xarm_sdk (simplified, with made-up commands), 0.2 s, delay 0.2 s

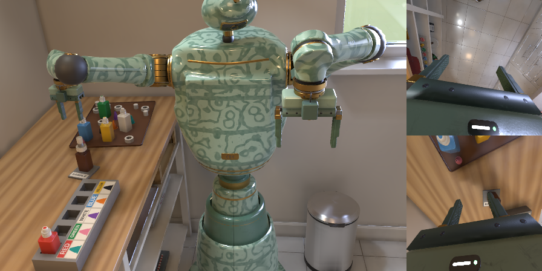R 52 -586 1057, 1 0 -100, 10 99 0, 58. L 534 207 1240, 0 0 -100, 0 100 0, 110. Base. Camera 1401 110 1746, -86 -14 -49, -12 99 -6
right.set_servo_cartesian([52.2, -586.1, 1057.1, 180.0, 0.6, 174.1])
right.set_gripper_position(450)
left.set_servo_cartesian([534.1, 207.2, 1239.6, -179.9, -0.2, -180.0])
left.set_gripper_position(850)
base.move(0.0, 0.0, 0.0)

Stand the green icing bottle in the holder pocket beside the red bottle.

right.set_servo_cartesian([-49.1, -595.0, 1051.0, 180.3, 0.5, 172.9])
left.set_servo_cartesian([534.1, 207.3, 1239.7, -180.0, -0.2, -180.0])
